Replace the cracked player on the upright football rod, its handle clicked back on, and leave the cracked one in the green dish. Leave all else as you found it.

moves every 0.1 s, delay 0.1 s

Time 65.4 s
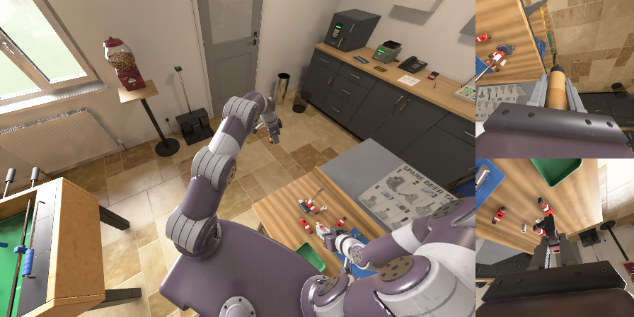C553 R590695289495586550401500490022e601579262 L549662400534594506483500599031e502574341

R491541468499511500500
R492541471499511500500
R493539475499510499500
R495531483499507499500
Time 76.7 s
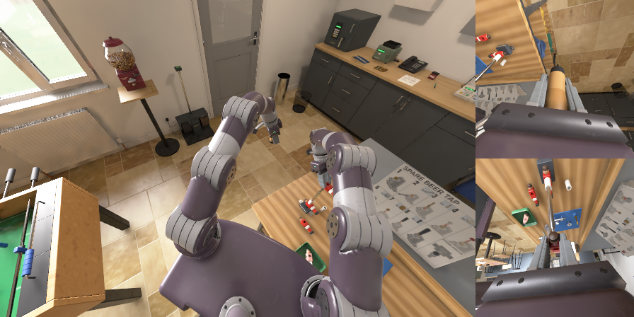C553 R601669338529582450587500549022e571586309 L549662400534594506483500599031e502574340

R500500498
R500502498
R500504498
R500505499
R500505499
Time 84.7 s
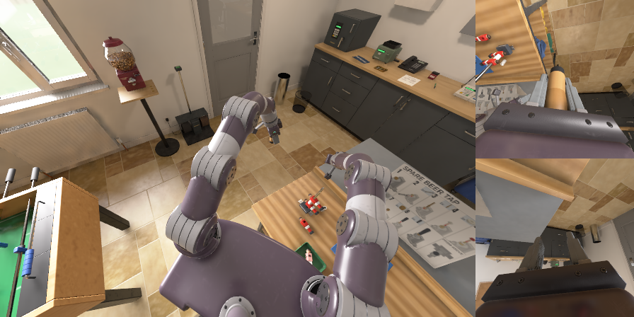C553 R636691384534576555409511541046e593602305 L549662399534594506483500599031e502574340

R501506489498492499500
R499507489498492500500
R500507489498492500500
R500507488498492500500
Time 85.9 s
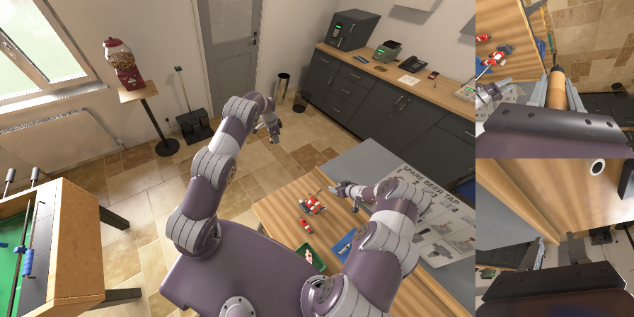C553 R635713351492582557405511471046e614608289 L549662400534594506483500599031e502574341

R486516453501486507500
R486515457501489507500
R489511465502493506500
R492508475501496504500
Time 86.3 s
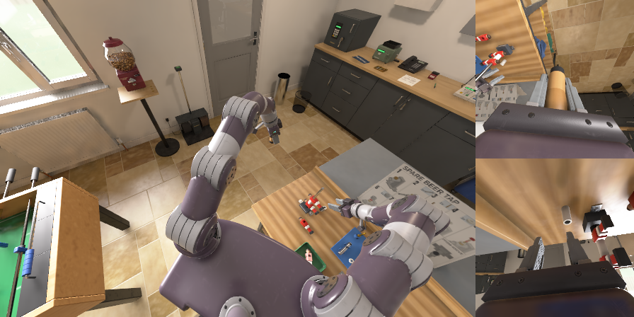C553 R630720332473579556412502453046e621613280 L549662400534594506483500599031e502574341

R494505485500498503500
R497502492
R498500497
hold
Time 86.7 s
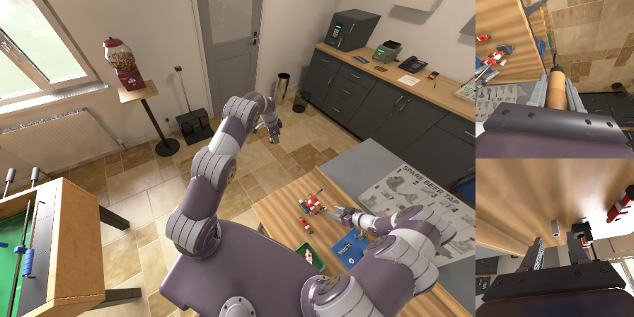C553 R629722326468577555413500451046e622615278 L549662400534594506483500599031e502574341

R499499499
hold
hold
hold
hold
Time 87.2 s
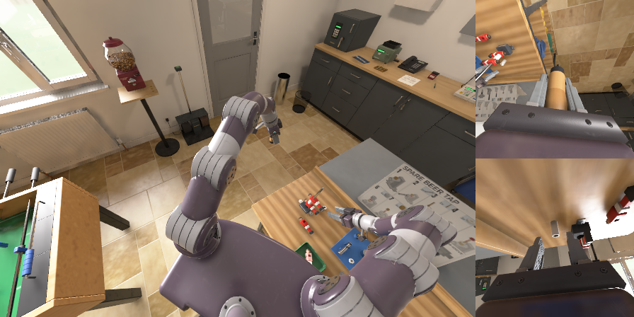C553 R629723326468577555413499451046e622615278 L549662400534594506483500599031e502574341

R498498501
hold
R498499500
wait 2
R494507505
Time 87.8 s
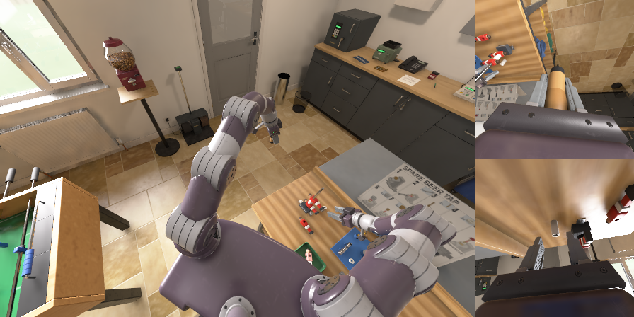C553 R628723326468577555413499451046e622615278 L549662400534594506483500599031e502574341

R489516511
R487522514501500500500
R488522515
R491516512
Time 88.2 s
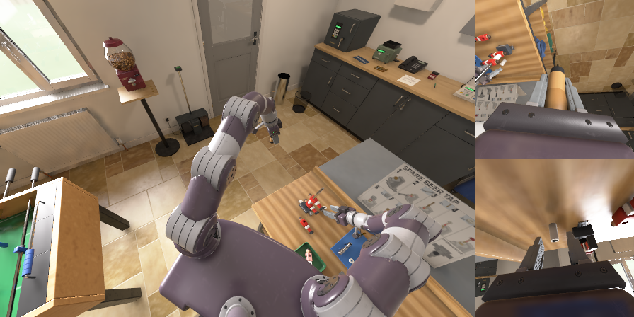C553 R624730331468577556413499451046e619624282 L549662400534594506483500599031e502574341

R494510508
R496505504
R498502501500500499460
R499500500500500499460
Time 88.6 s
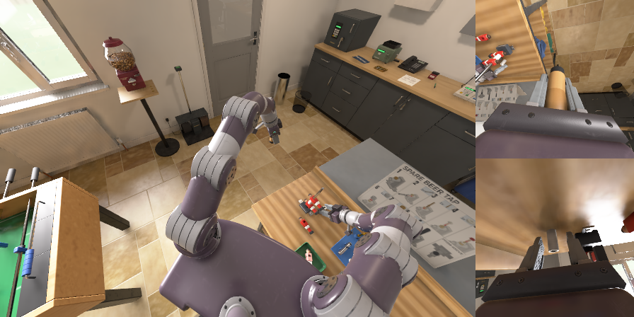C553 R622735334468577556413500451046e617628283 L549662400534594506483500599031e502574341

R499500500500500500460
R499500500500500500482
hold
hold
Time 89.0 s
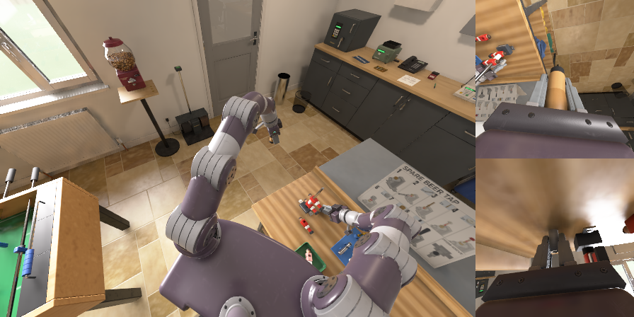C553 R623735335468577556413500451018e617628283 L549662400534594506483500599031e502574341

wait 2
R499485499
R499470499
R498456499
R496448499
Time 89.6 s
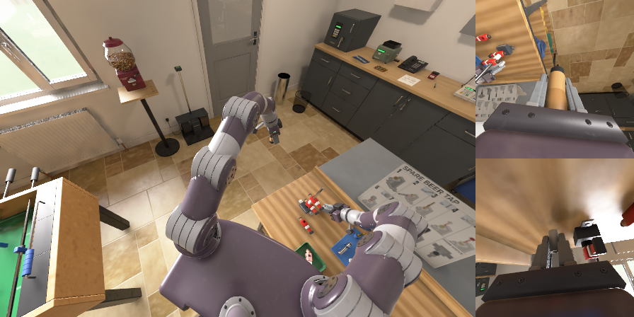C553 R622727334469577556413500451018e618616284 L549662400534594506483500599031e502574341

R494444500
R492444501
R490445501
R489445501
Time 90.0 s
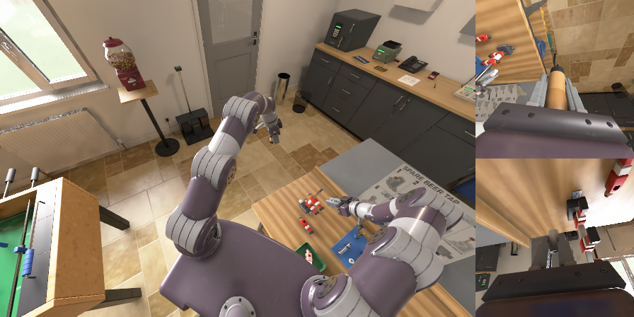C553 R621703335470577556413501451018e615593284 L549662400534594506483500599031e502574341

R487446502
R484446502
R480447503
R477449503
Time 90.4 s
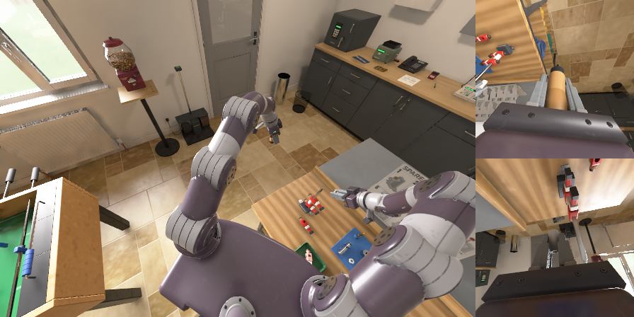C553 R615681336469577556413501451018e607573281 L549662400534594506483500599031e502574341

R474454503
R473462504
R474479504
R478496503
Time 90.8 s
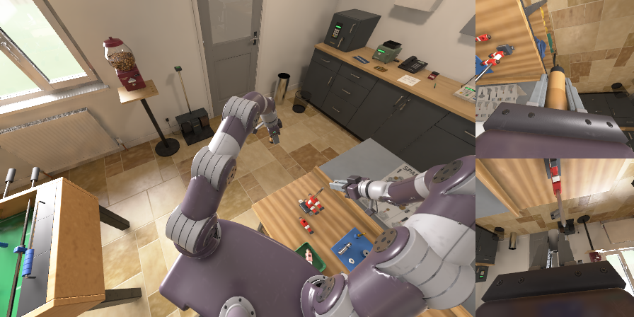C553 R605663338469577556413501451018e597560279 L549662400534594506483500599031e502574341

R486509501
R494513500
R498510499
R499504498
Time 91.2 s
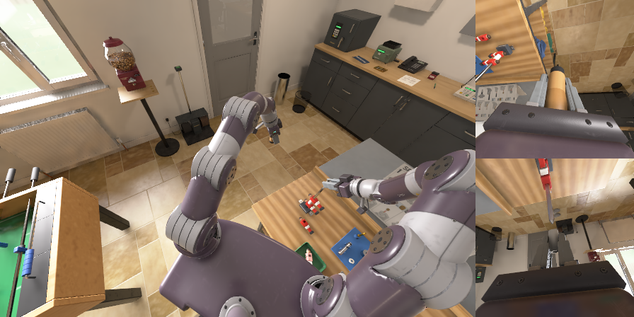C553 R600667339468577555413500451018e597562282 L549662400534594506483500599031e502574341

hold
hold
hold
hold
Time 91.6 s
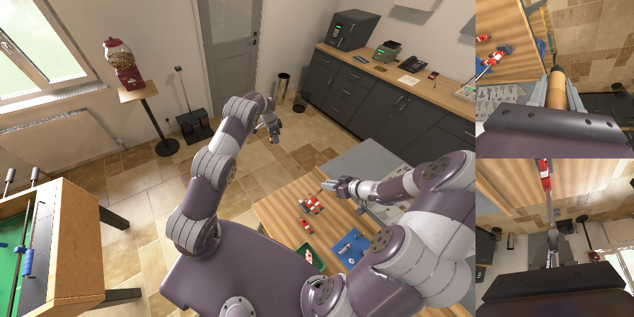C553 R600668339468577556413500451018e597562282 L549662400534594506483500599031e502574341

R499507500
R498516499
R498523499
R499528499
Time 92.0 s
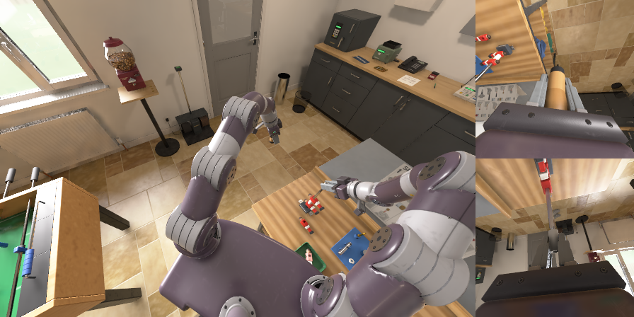C553 R600673339468577556413500451018e599567284 L549662400534594506483500599031e502574341

R498537498
R498542498
R498542498
R498538498
